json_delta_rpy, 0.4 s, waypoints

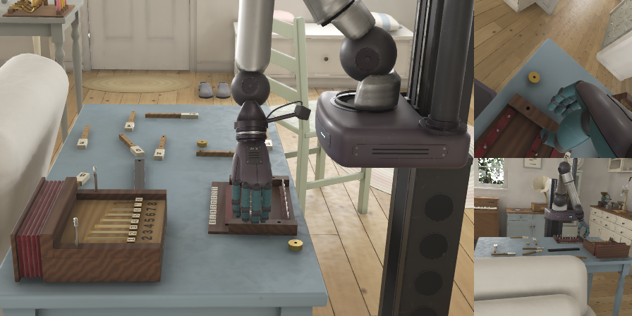R 287 158 832, -1 -21 -98, -3 98 -21, 33, tips 15 23 124, 21 71 125, 4 72 125, -13 72 122, -28 74 109. Base. Camera 397 1419 1431, -5 -93 -36, -100 4 2

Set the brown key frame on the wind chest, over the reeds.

{"arm": {"position": {"x": -2.0, "y": -1.3, "z": -21.4}, "rotation": {"roll": 0.1, "pitch": -0.1, "yaw": -0.8}, "thumb": {"thumb_x": 0.1, "thumb_y": -0.3, "thumb_z": 0.1}, "index": {"index_x": 0.0, "index_y": 0.2, "index_z": 0.0}, "middle": {"middle_x": 0.0, "middle_y": -0.1, "middle_z": 0.0}, "ring": {"ring_x": 0.0, "ring_y": -0.1, "ring_z": 0.0}, "little": {"little_x": 0.1, "little_y": -0.2, "little_z": 0.0}}}
